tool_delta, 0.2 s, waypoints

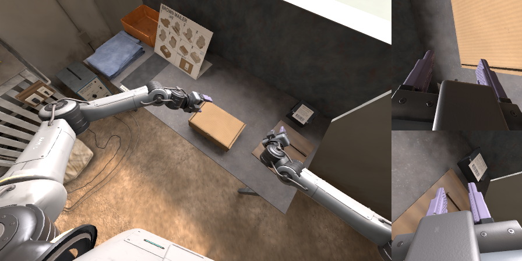R 396 675 257, 51 53 68, 66 -75 9, 37. L 43 671 403, 64 71 30, -64 70 -30, 71. Base. Camera 1659, 0 93 36, 100 0 0

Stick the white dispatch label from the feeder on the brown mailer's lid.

R493486510 L500513513 B500500500
